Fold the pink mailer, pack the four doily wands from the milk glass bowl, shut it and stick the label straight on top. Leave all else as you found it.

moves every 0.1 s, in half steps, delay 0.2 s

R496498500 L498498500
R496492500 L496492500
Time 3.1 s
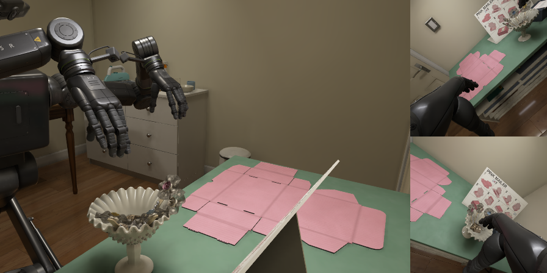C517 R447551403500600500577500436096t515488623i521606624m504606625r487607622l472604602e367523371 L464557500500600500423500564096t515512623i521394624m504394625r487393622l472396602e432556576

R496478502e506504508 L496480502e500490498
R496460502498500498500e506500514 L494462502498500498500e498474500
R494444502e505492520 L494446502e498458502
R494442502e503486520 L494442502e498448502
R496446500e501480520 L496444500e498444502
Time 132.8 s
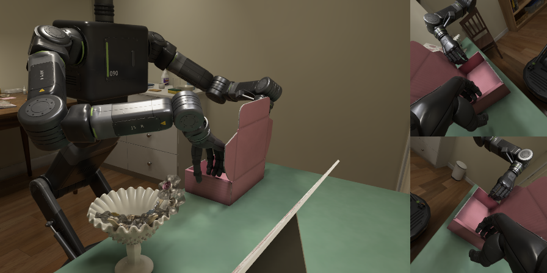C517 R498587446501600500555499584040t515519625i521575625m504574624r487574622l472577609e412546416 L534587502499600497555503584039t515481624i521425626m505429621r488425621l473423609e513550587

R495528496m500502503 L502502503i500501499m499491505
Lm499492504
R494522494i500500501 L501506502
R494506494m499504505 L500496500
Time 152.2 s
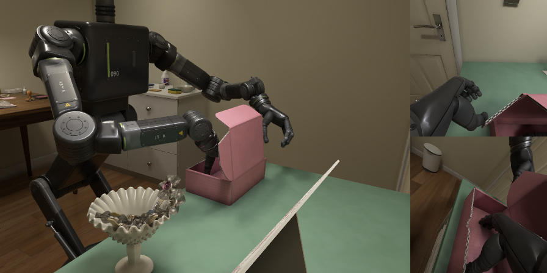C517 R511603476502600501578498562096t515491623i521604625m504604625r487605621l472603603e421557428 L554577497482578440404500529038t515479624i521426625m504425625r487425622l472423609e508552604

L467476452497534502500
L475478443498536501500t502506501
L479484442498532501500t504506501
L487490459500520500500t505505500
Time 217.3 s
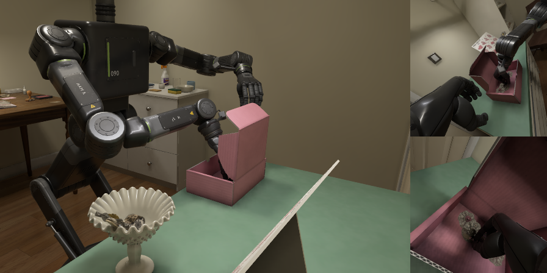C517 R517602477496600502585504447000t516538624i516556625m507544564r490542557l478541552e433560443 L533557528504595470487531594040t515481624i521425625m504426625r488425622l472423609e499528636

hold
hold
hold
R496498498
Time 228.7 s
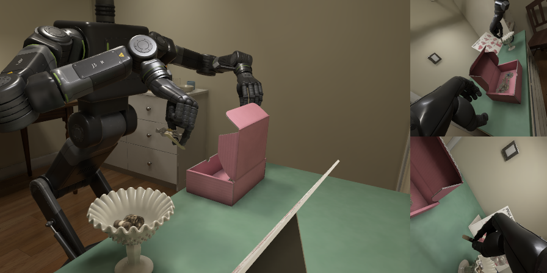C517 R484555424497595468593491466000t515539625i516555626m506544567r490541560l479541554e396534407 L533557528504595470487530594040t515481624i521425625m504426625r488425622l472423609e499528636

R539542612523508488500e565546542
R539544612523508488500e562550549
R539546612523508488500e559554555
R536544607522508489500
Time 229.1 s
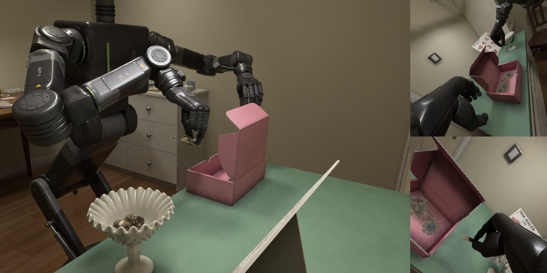C517 R492562446503599483591490459000t515539625i516555626m506544567r490541560l479541554e410542414 L533557528504595470487530594040t515481624i521425625m504426625r488425622l472423609e499528636

R524528572514504492500
R510510532507502496500
hold
R496498498
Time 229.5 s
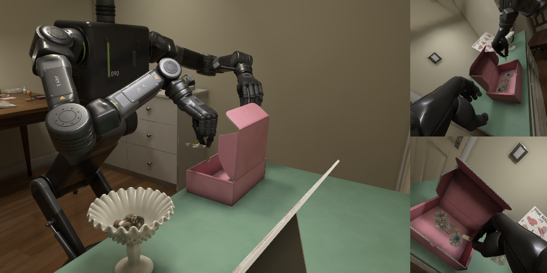C517 R498570464508600495588490454000t515539625i516555626m506544567r490541560l479541554e420552424 L534557529504595470487530594040t515481624i521425625m504426625r488425622l472423609e499528636

R496500498
hold
R509508511
R529524532501504502500
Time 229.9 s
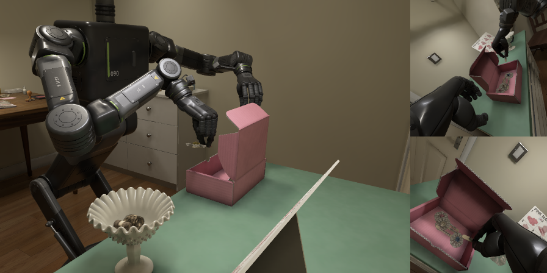C517 R498570464509600495588490454000t515539625i516555626m506544567r490541560l479541554e420552424 L533557528504595470487531594040t515481624i521425625m504426625r488425622l472423609e499528636

R544538550502506503500
R552544560502506503500
R554544559502506503500t502508498
R553544557502506503500t503509497i502490497r500501499l500500499e551512558
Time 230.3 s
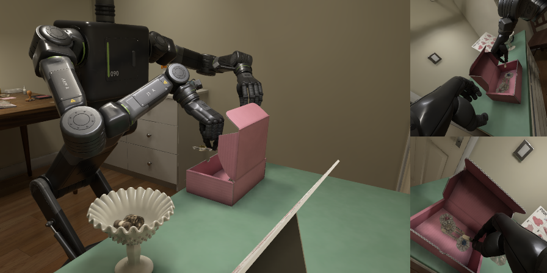C517 R504575470507600496587492452000t515539625i516555626m506544567r490541560l479541554e425554429 L533557528504595470487530594040t515481624i521425625m504426625r488425622l472423609e499528636

R544546550503506505500t503511497m500501498r499501498e544508553
R536550541506506506500t502512496i502488496l500501498
R526554528509504511500t502513496i502487495m500501497r500501498
R516558516511502514500t502514495i502486494r500501498l500501498
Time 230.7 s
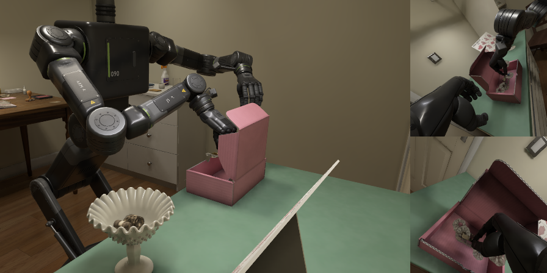C517 R514584481503600497586496448000t516539625i517555626m506544566r490542559l478541553e435557440 L534557528504595470487530594040t515481624i521425625m504426625r488425622l472423609e499528636

R509556507509500515500i502486495r500501498
R503552501506500510500m500500499
R500544500504500507500t501512496i501488496
R497538499t501508498i501491497
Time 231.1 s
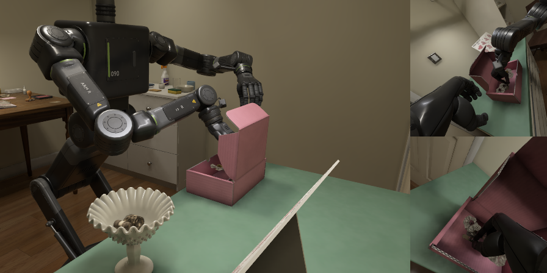C517 R517595484494600503585507447000t516539625i516555626m506545564r490543556l478542551e437559446 L533557528504595470487530594040t515481624i521425625m504426625r488425622l472423609e499528636

R498528501502500499500t501507498i501492497m500499502r500499501l501499501
R497516499r500499502l501499502
Ri501493498m500499503
Rr500500502
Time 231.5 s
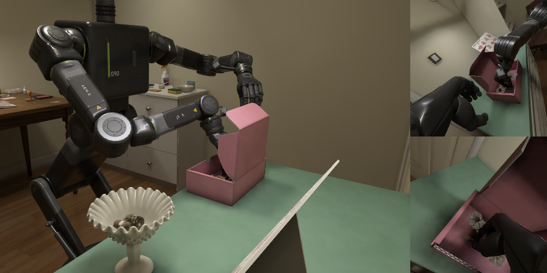C517 R517602485492600505585509447000t516538625i516555626m506544564r490542557l478541552e436562448 L533557528504595470487531594040t515481624i521425625m504426625r488425622l472423609e499528636

Rt500508498l500500501
hold
hold
hold
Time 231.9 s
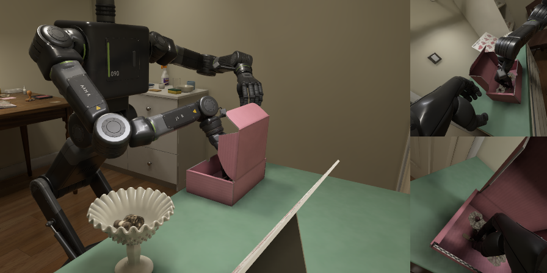C517 R517602484493600505585509447000t515538625i516555626m506544566r490542559l479541553e436562448 L533557528504595470487531594040t515481624i521425625m504426625r488425622l472423609e499528636

R497496499
hold
hold
hold
Rt500508497i501492497m500500501
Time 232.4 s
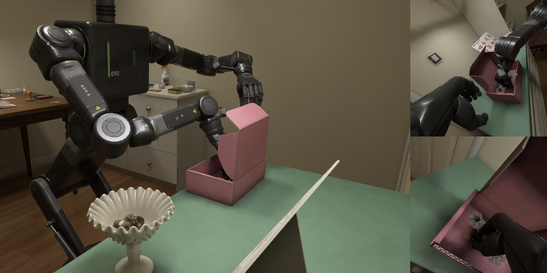C517 R517602484493600505585509447000t515539625i516555626m506544566r490542559l478541554e436562448 L533557528504595470487530594040t515481624i521425625m504426625r488425622l472423609e499528636

Rt500505498i501495498m500500502r500499502l500500501
Rt500498499i500502499m500501504r500499504
Rt500494499i499506499m500500504r500500504l501498504
Rt500493499i499507499m500501504r500501503
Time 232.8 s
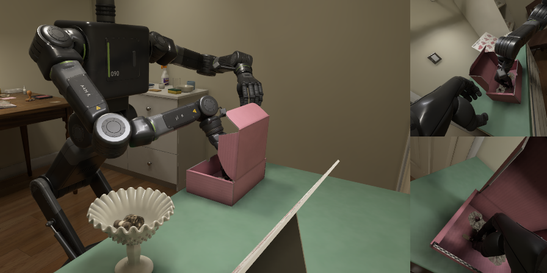C517 R517602484493600505585509447000t515538625i516555626m506544568r490541560l478541554e436562448 L533557528504595470487530594040t515481624i521425625m504426625r488425622l472423609e499528636

Rm500500502r500500502
Rt500498500m500500502l500500502
Ri500501501r500499501
Rr500499501l500500502
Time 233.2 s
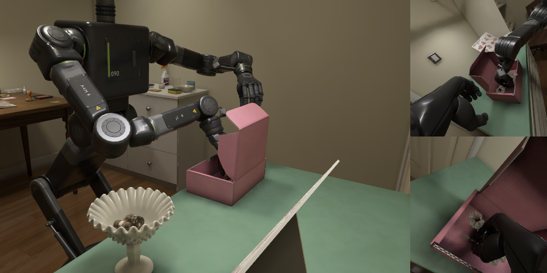C517 R517602484493600505585509447007t515532624i515562625m506545572r490542564l479539558e436562448 L533557528504595470487531594040t515481624i521425625m504426625r488425622l472423609e499528636

Rm500499501
Rr500499501
Rr500500501
R497492499
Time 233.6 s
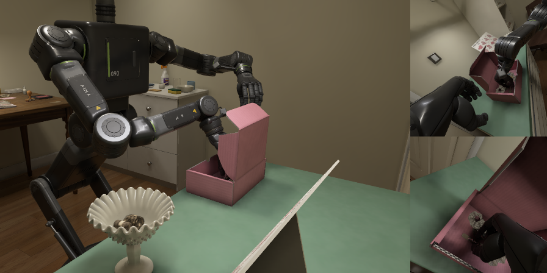C517 R517602484493600505585509447006t515532624i516562626m506544574r490540565l479539560e436562448 L533557528504595470487531594040t515481624i521425625m504426625r488425622l472423609e499528636

R498460497497500495500e507484489
R497424495493498488500e511474479
R484400489490492483500
R463400481490486483500
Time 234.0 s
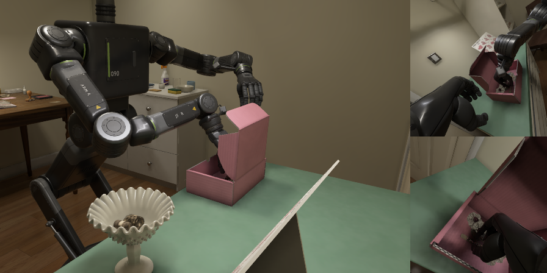C517 R517600484493600504585508447006t515532624i516562626m506543574r490540566l479539560e436561447 L533557528504595470487530594040t515481624i521425625m504426625r488425622l472423609e499528636

R442410462491480485500
R430424446493474485500
R429450424497470490500e417474408
R431470409499468498500e398468405 L500492493
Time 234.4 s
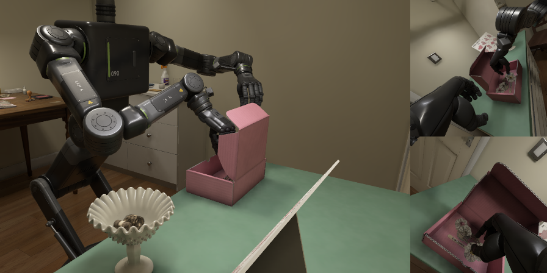C517 R510580479506600497590494456006t515532624i516562626m506543574r490540566l479539560e433557439 L533557528504595470487531594040t515481624i521425625m504426625r488425622l472423609e499528636

R433484396499470503500e384462409 L516470465503490501500
R435490392502470503500e374456419 L531446432507482500500
R437494388502468503500 L543428409508476502500
R445496389502466503500 L544424403510474501500
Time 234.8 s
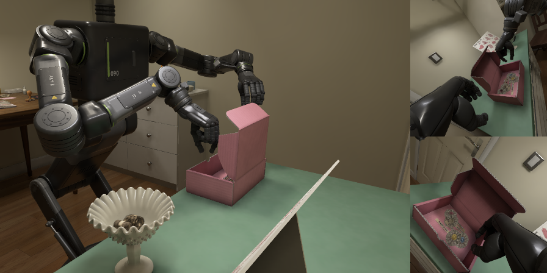C517 R497575462508600497596491475006t515532624i516562626m506543574r490540566l479539560e415551421 L535554525505595471484530594040t515481624i521425625m504426625r488425622l472423609e501529634

R463502396500462504500 L545424405508474502500
R489510400500456507500 L542428411508474502500
R522520405499448510500 L532444434507480500500
R550528409498442513500 L519464458504488500500
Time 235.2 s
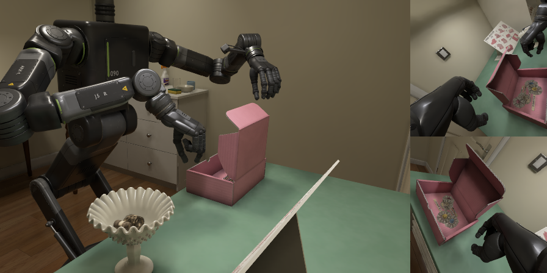C517 R489575442506600499600494498006t515532624i516562626m506543574r490540566l479539560e393542410 L544541507507597478468524592040t515481624i521425625m504426625r488425622l472423609e515533612

R566534416497440514500 L509484483
R569534424496440512500
R547524451498458508500
R520510479499478503500
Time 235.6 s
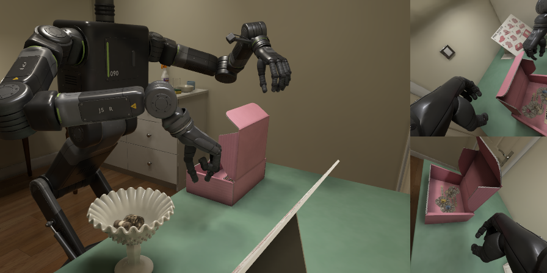C517 R498581425497600499594503534006t515532624i516562626m506543574r490540566l479539560e398538409 L548535499508598481461521590040t515481624i521425625m504426625r488425622l472423609e520530598

hold
hold
hold
hold
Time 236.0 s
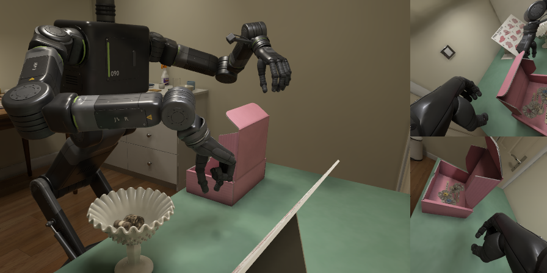C517 R502583420495600498588505547006t515532624i516562626m506543574r490540566l479539560e407538411 L548535500509598481462521590040t515481624i521425625m504426625r488425622l472423609e520530598

hold
R501500502
hold
R499498503
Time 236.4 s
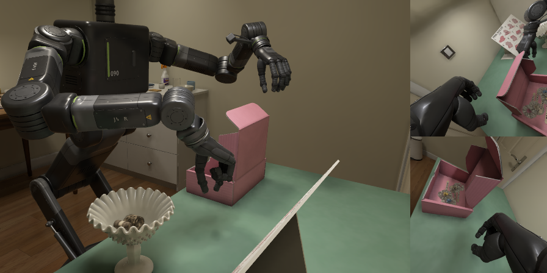C517 R502583420495600498588505547006t515532624i516562626m506543574r490540566l479539560e407538411 L548535499508598481462521590040t515481624i521425625m504426625r488425622l472423609e520530598

hold
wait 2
Rt500495500i499505499 L482500459507486503500
Rt500489500i499510499 L467500417512474509500
Rt500485500i499515500 L453502383516466511500
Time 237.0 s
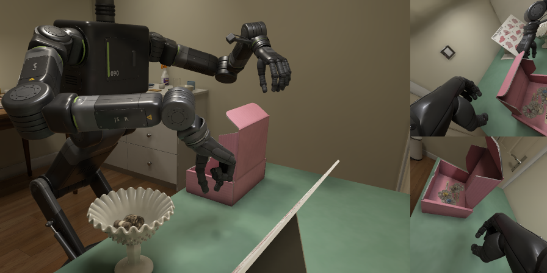C517 R502583420495600498588505547006t515532624i516562626m506543574r490540566l479539560e407538411 L548535499508598481462521590040t515481624i521425625m504426625r488425622l472423609e520530598

Rt500483500i500517500 L454502381518466510500
Rt500482500i500518500 L453504383517468509500
L454504392514470508500e488466367
L459512405510476505500
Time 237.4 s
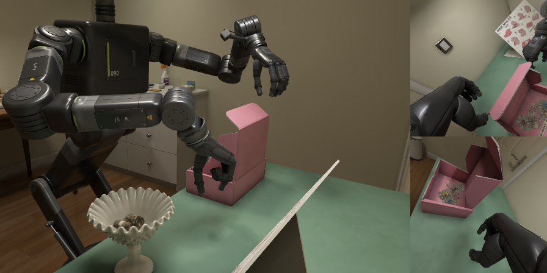C517 R502583420495600498588505547028t515517624i515577625m506543574r490540566l479539560e407538411 L541536482505600491444510582040t515481624i521425625m504426625r488425622l472423609e523527576

L466520420507484503500
L470530439
L474534457
L480538482
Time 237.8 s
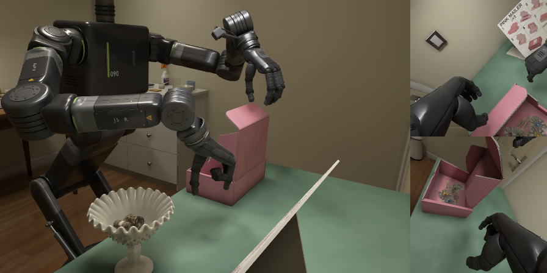C517 R502583420495600498588505547047t515505624i515589625m506543574r490540566l479539560e407538411 L533538463501600500431501573040t515481624i521425625m504426625r488425622l472423609e520522554

L483536499
L483532510
R500498504 L480526514500500500500
R507500508 L474524518
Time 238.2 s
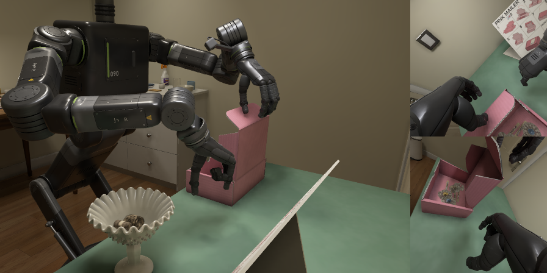C517 R502583420495600498588505547047t515504624i515589625m506543574r490540566l479539560e407538411 L529545457501600500431500572040t515481624i521425625m504426625r488425622l472423609e517525549

R514504515 L468520521500498500500
R530512531 L464520526497498499500t501501501
R546518545 L463520527495496496500
R554522554 L458522530491496493500e503524528
